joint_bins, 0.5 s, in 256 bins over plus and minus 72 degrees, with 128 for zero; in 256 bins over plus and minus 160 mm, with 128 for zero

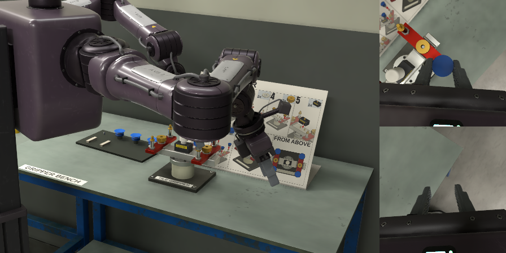R joints 100 95 -99 133 -80 -23 -26, 393 -404 183, 37 -20 -91, -49 -87 0, 43. L joints 101 6 -105 104 -65 -15 -21, 441 -97 158, 35 -20 -91, -49 -87 0, 35. Torso joints 765. Base. Camera -486 -1145 714, 61 71 -35, 77 -64 3

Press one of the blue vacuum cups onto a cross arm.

128 127 128 127 128 128 128 100 127 127 126 126 130 128 127 1 127 128 128 128
